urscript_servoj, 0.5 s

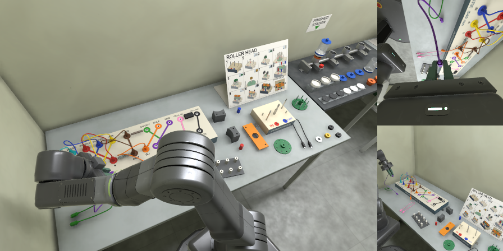R joints -48 34 81 -21 83 -39, 468 240 277, 8 -45 -89, 100 6 5, 14. Torso joints 485. Base. Camera 58 265 1009, 45 -40 -80, -61 -79 5
servoj([-0.8334, 0.5880, 1.4130, -0.3708, 1.4571, -0.6833])
rq_move(222)
set_torso([0.485])
set_base([0.000, 0.000, 0.0000])

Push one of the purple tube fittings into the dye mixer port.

servoj([-0.7946, 0.4392, 1.1954, -0.1779, 1.5911, -0.7554])
rq_move(254)
